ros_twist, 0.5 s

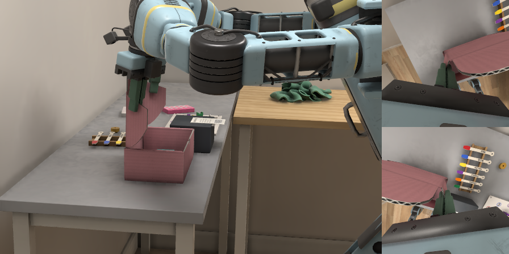R 575 -106 957, 15 8 -99, 52 -85 1, 2. L 572 117 958, 15 -9 -98, -52 -85 0, 2. Base. Camera 283 1466 1250, 12 -96 -24, -99 -13 2

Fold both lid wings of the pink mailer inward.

right_twist: {linear: {x: -0.027, y: 0.015, z: -0.009}, angular: {x: 0.05, y: -0.19, z: -0.67}}
right_gripper: {position: 0.000}
left_twist: {linear: {x: -0.028, y: -0.016, z: -0.007}, angular: {x: -0.05, y: -0.18, z: 0.66}}
left_gripper: {position: 0.000}
cmd_vel: {linear: {x: 0.000, y: 0.000}, angular: {z: 0.000}}
